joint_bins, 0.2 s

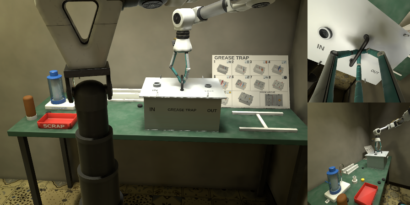R joints 67 88 -85 111 -98 74 -48, 355 -427 209, -2 -1 -100, -30 -95 2, 0, tips 0 -4 198, 4 2 198, -3 2 199. Torso joints 478. Base. Camera -801 -38 610, 90 -19 -39, -22 -98 -1

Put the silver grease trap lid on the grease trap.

128 128 128 128 128 128 129 0 128 100 138 158 146 143 97 146 144 128 128 128 128
